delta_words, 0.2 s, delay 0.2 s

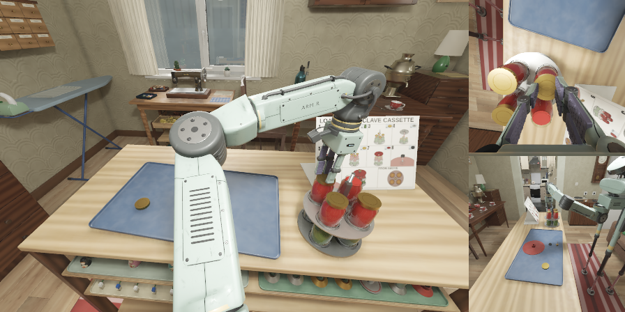R 270 349 418, 0 100 0, -9 0 100, 30. Base. Camera 558, 0 57 82, 100 0 0

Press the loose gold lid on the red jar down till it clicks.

R down 19 away 1 tipaway 0 B500500500
